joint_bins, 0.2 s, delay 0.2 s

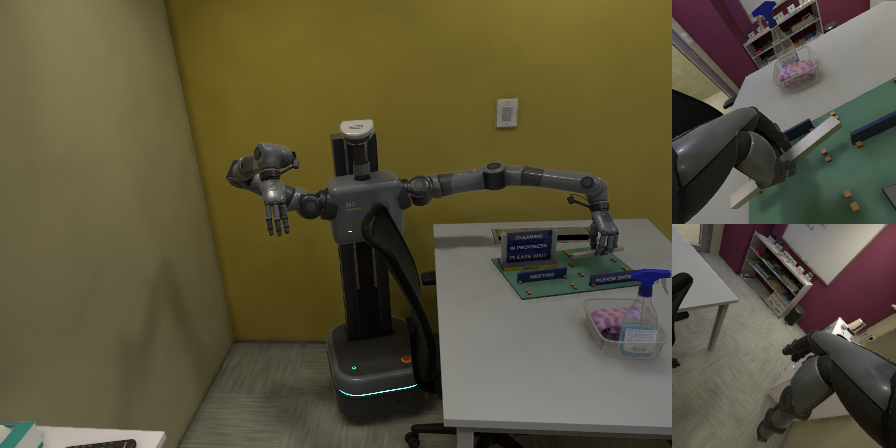R joints 22 122 14 113 115 -76 34, 480 -330 1111, 0 0 -100, 100 0 0, 96, tips 17 -13 122, 29 106 123, 6 107 125, -18 107 121. L joints 49 96 -55 44 131 -67 -40, 479 736 845, 0 -13 -99, -100 -2 0, 12, tips 17 -31 123, 25 -60 125, 6 -59 124, -13 -56 122. Torso joints 456. Base. Camera 1985 -307 1722, -92 9 -39, 13 99 -9

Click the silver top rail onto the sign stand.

129 128 128 128 128 128 128 255 128 128 128 128 128 128 128 128 128 128 128 128 126 132 128 134 131 129 129 0 128 128 128 128 128 128 128 128 128 128 128 128 128 128 128 128
